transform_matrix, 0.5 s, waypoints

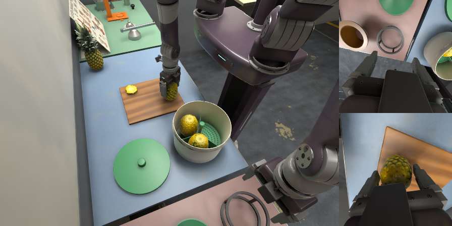R 297 -69 876, 0 0 -100, 90 44 0, 92. L 302 503 1031, 0 1 -100, 0 -100 -1, 94. Base. Camera 552 494 1496, -25 -55 -80, -91 41 0
right matrix: -0.442 0.897 -0.005 0.297 0.897 0.442 0.000 -0.069 0.002 -0.004 -1.000 0.876; gripper: 0.092
left matrix: 1.000 -0.001 0.005 0.302 -0.001 -1.000 0.005 0.503 0.005 -0.005 -1.000 1.031; gripper: 0.094
base: 0.000 0.000 0.000

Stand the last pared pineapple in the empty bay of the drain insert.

right matrix: -0.445 0.896 -0.001 0.297 0.895 0.445 -0.004 -0.069 -0.003 -0.003 -1.000 0.876; gripper: 0.068
left matrix: 1.000 -0.001 0.005 0.302 -0.001 -1.000 0.006 0.503 0.005 -0.006 -1.000 1.031
